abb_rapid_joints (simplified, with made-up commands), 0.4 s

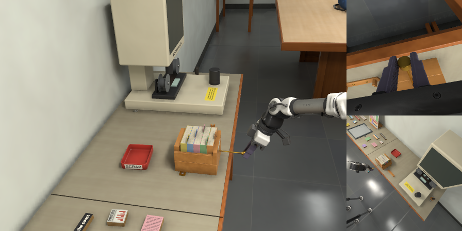R joints -78 101 114 125 122 48 118, 697 134 63, 46 1 -89, -1 100 1, 21. Torso joints 685. Base. Camera 666 1172 821, 25 -83 -50, -97 -25 -6
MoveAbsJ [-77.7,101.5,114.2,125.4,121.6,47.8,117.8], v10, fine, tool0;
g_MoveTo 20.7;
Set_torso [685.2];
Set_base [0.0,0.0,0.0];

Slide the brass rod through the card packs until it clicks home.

MoveAbsJ [-69.1,100.1,113.2,112.5,114.5,46.6,124.0], v200, fine, tool0;
g_MoveTo 0.0;
Set_base [-0.1,0.0,0.0];
